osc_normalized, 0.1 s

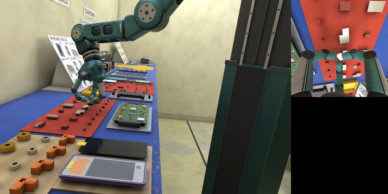R 390 -278 37, 9 -9 -99, 57 -81 13, 16, tips 0 -17 136, 14 8 137, -15 8 136. Base. Camera 474 457 262, -38 -89 -25, -93 37 9

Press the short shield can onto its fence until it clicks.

[-0.026, -0.015, 0.001, -0.029, 0.005, 0.233, 0.98, 0.000, 0.000, 0.000, 0.000, 0.000, 0.000, 0.000, 0.000, 0.000, 0.000, 0.000, 0.000]
